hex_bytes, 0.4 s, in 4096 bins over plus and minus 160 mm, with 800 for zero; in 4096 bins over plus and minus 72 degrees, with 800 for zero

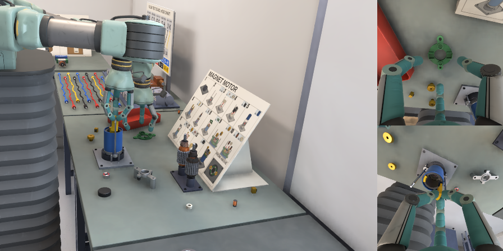R -192 419 1136, -9 100 -3, 25 -1 -97, 5, tips 0 -11 146, 9 5 146, -9 6 146. L -138 526 1350, 0 100 0, 87 0 -50, 78, tips 0 47 146, 41 -23 147, -41 -24 146. Base. Camera 1378, 3 36 93, 100 -8 0

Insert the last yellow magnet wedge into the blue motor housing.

84F7BE8557847757F3FFF80080080080080080080080080080C7FA80580080080073F800800800800800800800800800800800800
